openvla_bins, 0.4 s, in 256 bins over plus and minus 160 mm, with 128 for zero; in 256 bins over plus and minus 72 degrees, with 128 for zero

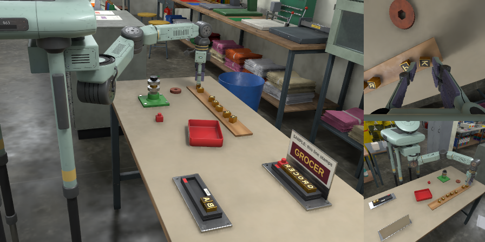R 87 -211 1754, -5 91 42, 12 -41 90, 37. Base. Camera 612, 5 -90 -42

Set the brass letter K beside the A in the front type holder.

127 139 134 129 129 128 78 128 128 128
